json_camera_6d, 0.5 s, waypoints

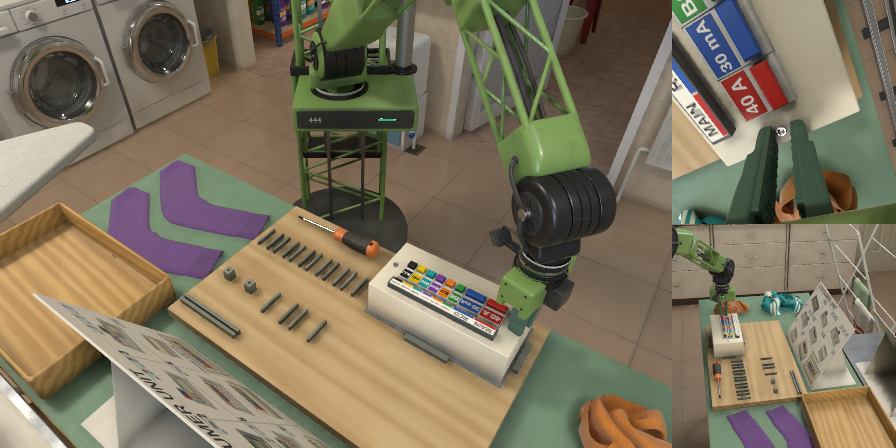R 280 160 761, 3 75 66, 76 -45 48, 14. Base. Camera 720, -3 -75 -66
{"arm": {"position": [0.280, 0.160, 0.761], "rotation": [-0.653, -0.484, 0.583, 0.757, -0.447, 0.477], "gripper": 0.014}, "base": [0.000, 0.000, 0.000]}

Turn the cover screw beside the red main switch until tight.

{"arm": {"position": [0.282, 0.157, 0.764], "rotation": [-0.999, 0.000, 0.044, 0.033, -0.661, 0.750], "gripper": 0.014}, "base": [0.000, 0.000, 0.000]}
